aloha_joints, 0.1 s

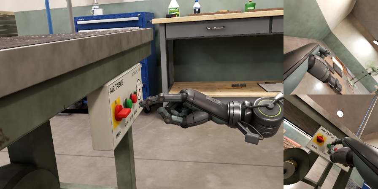R joints -13 46 82 -72 -41 125, 492 -808 614, 60 -60 -53, 38 -38 85, 0, tips 39 93 113, 34 131 144, 6 48 76, -12 45 70, -26 45 65. L joints -13 17 128 -45 -46 138, 538 452 759, 99 -8 -8, -9 -99 -8, 114, tips 18 13 147, 25 -124 148, 5 -124 149, -15 -125 145, -33 -123 122. Torso joints 531. Camera 855 -293 864, -50 -83 -25, -85 53 -6
[-0.225, 0.298, 2.235, -0.778, -0.806, 2.413, 1.00, 0.018, 0.013, 0.147, 0.025, -0.124, 0.148, 0.005, -0.124, 0.149, -0.015, -0.125, 0.145, -0.033, -0.123, 0.122, -0.233, 0.802, 1.437, -1.264, -0.723, 2.175, 0.00, 0.039, 0.093, 0.113, 0.034, 0.131, 0.144, 0.006, 0.048, 0.076, -0.012, 0.045, 0.070, -0.026, 0.045, 0.065, 0.531]

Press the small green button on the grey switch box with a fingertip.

[-0.225, 0.299, 2.235, -0.778, -0.806, 2.413, 1.00, 0.018, 0.013, 0.147, 0.025, -0.124, 0.148, 0.005, -0.124, 0.149, -0.015, -0.125, 0.145, -0.033, -0.123, 0.122, -0.199, 0.807, 1.386, -1.280, -0.701, 2.199, 0.00, 0.039, 0.093, 0.112, 0.034, 0.130, 0.144, 0.006, 0.048, 0.076, -0.012, 0.045, 0.071, -0.026, 0.045, 0.066, 0.531]
